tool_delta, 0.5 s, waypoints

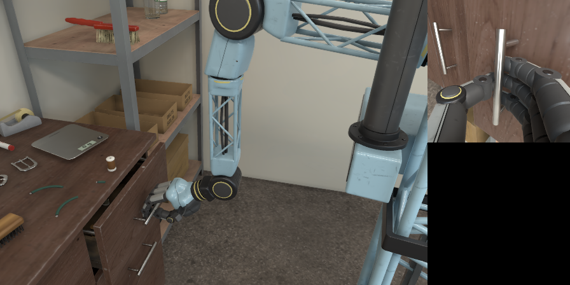R -189 734 846, -81 55 20, -53 -84 14, 0, tips 0 -9 174, 30 2 175, 0 9 177, -30 1 174. Camera 806, 0 50 86, 100 0 0

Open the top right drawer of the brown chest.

R500474452t500524487i500496498m500486494r500496499
